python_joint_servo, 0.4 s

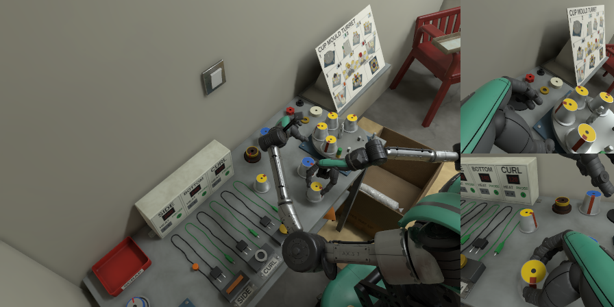R joints 24 17 -53 110 21 -56 64, 393 146 70, -12 63 -77, 98 18 -1, 36, tips 15 21 124, 24 70 125, 6 73 125, -10 40 60, -21 39 54. L joints 49 36 -43 85 87 -57 18, 554 72 164, -25 -66 -71, -94 35 0, 54, tips 15 -12 125, 24 -81 126, 7 -81 125, -10 -40 66, -22 -39 59. Torso joints 323. Base. Camera 49 647 1000, 55 -30 -78, -58 -81 -10
right.servo_j([0.419, 0.296, -0.928, 1.920, 0.358, -0.983, 1.123])
right.gripper.move(0.036)
right.move_thumb(0.015, 0.021, 0.124)
right.move_index(0.024, 0.070, 0.125)
right.move_middle(0.006, 0.073, 0.125)
right.move_ring(-0.010, 0.040, 0.060)
right.move_little(-0.021, 0.039, 0.054)
left.servo_j([0.862, 0.634, -0.742, 1.475, 1.522, -0.991, 0.309])
left.gripper.move(0.054)
left.move_thumb(0.015, -0.012, 0.125)
left.move_index(0.024, -0.081, 0.126)
left.move_middle(0.007, -0.081, 0.125)
left.move_ring(-0.010, -0.040, 0.066)
left.move_little(-0.022, -0.039, 0.059)
torso.move(0.323)
base.move(0.000, 0.000, 0.000)

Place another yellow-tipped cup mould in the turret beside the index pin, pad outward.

right.servo_j([0.360, 0.377, -0.792, 2.181, 0.219, -1.219, 1.331])
right.gripper.move(0.021)
right.move_thumb(0.018, 0.051, 0.115)
right.move_index(0.022, 0.055, 0.121)
right.move_middle(0.005, 0.057, 0.120)
right.move_ring(-0.010, 0.041, 0.058)
right.move_little(-0.021, 0.040, 0.053)
left.servo_j([0.861, 0.635, -0.742, 1.476, 1.522, -0.990, 0.309])
left.move_thumb(0.015, -0.011, 0.125)
left.move_little(-0.021, -0.040, 0.058)
